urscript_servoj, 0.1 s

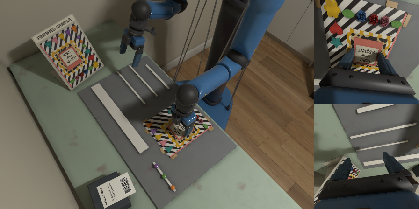R joints -20 -6 127 -7 -100 17, 436 -114 926, 37 0 -93, 0 100 0, 94. L joints 8 0 106 0 -107 -7, 431 265 837, 0 1 -100, -1 100 1, 69. Torso joints 703. Base. Camera 768 560 1692, -32 -43 -84, -81 59 0
servoj([-0.3531, -0.1053, 2.2137, -0.1270, -1.7463, 0.3045]) # right
rq_move(1) # right
servoj([0.1348, 0.0045, 1.8577, -0.0060, -1.8590, -0.1264]) # left
rq_move(68) # left
set_torso([0.703])
set_base([0.000, 0.000, 0.0000])

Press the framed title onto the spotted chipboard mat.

servoj([0.1175, -0.0145, 1.8829, -0.0718, -1.7805, -0.1252]) # left
rq_move(176) # left
set_base([0.000, 0.000, 0.0002])
